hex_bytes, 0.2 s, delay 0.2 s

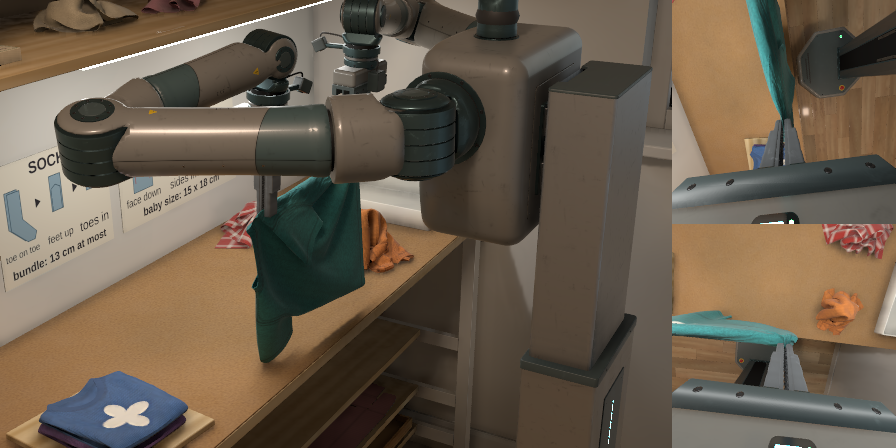R 37 560 1774, -4 100 2, 51 0 86, 3. L -118 574 1500, -5 100 3, 86 5 -50, 4. Base. Camera 892, 0 37 93, 100 1 0

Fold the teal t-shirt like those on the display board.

8D98048B08058AA7E3F377FF71F8688B17ED801F39800800800
